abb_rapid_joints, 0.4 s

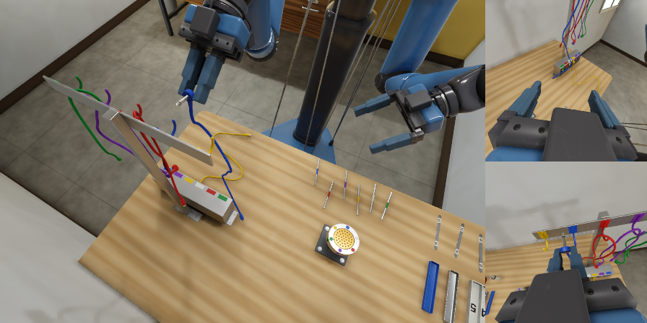R joints -21 40 113 -13 -99 7, 671 -39 549, 82 8 -56, 10 -99 0, 18. L joints 36 2 136 66 -109 -45, 439 237 394, 55 -66 -50, -77 -64 0, 94. Torso joints 753. Base. Camera 858 198 831, -39 -30 -87, -57 82 -3
T_ROB_R: MoveAbsJ [-21.2,40.5,113.4,-12.8,-98.8,6.7], vmax, fine, tool0;
T_ROB_R: g_MoveTo 18.4;
T_ROB_L: MoveAbsJ [35.7,2.0,135.8,66.1,-109.3,-45.0], vmax, fine, tool0;
T_ROB_L: g_MoveTo 94.0;
Set_torso [753.4];
Set_base [0.0,0.0,0.0];

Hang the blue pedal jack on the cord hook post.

T_ROB_R: MoveAbsJ [-18.2,44.4,104.5,-10.2,-93.6,8.9], vmax, fine, tool0;
T_ROB_R: g_MoveTo 0.4;
T_ROB_L: MoveAbsJ [35.7,1.9,136.0,66.1,-109.3,-45.0], vmax, fine, tool0;
Set_base [-0.1,0.0,0.0];
